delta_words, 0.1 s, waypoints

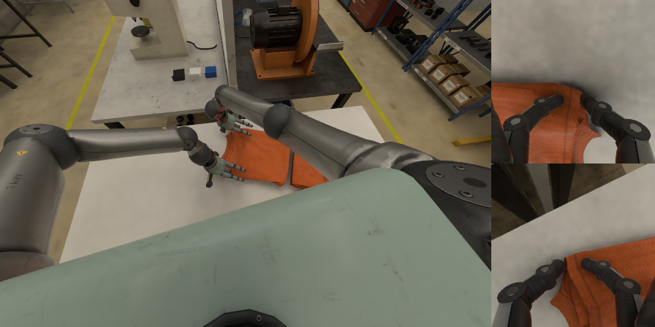R -68 717 568, 25 92 31, 95 -17 -27, 19, tips 0 -20 145, 23 103 129, 0 17 147, -23 102 129. L -107 717 306, 21 97 11, -96 18 22, 22, tips 0 21 145, 23 -101 130, 0 -19 147, -23 -102 129. Base. Camera 739, 0 90 44, 100 0 0

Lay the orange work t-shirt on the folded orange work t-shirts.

R right 6 down 2 near 2 tipnear 1 cw 1 tipright 3 close 14t500505500i500500499m500492499r500500500 L right 6 down 2 near 2 tipnear 1 cw 1 tipright 3 close 14t500493501i500498499m500508500r500500500 B500500500
